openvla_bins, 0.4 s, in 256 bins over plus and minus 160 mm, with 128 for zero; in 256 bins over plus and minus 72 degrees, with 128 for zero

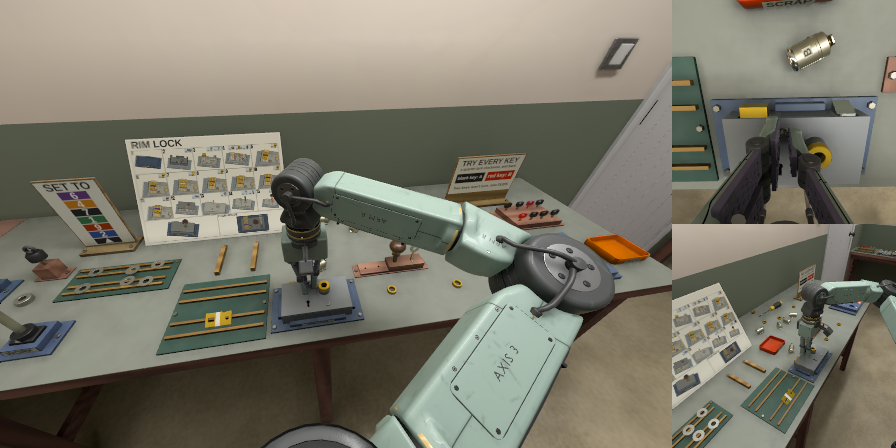R -61 130 542, -1 79 62, 99 -8 11, 8. Base. Camera 491, 0 -79 -61

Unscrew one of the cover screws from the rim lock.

128 127 129 128 126 126 29 128 128 128
